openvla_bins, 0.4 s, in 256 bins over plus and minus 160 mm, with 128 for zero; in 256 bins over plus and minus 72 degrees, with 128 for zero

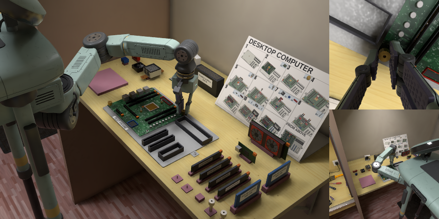R 74 -4 1462, 0 80 60, -90 -26 34, 16. Base. Camera 1761, 0 -80 -60

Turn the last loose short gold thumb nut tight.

128 128 128 128 200 182 23 128 128 128
